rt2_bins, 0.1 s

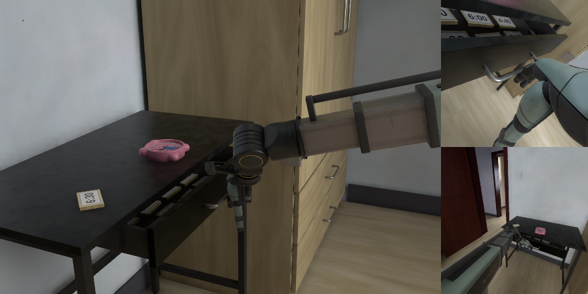R 464 458 13, 0 0 -100, 96 -27 0, 96, tips 15 -12 123, 24 106 124, 6 106 126, -10 40 66. Camera -449 830 521, 89 -33 -33, -35 -94 -2

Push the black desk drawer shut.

0 135 134 128 128 128 128 0 128 128 128 128 128 128 128 128 128 128 128 128
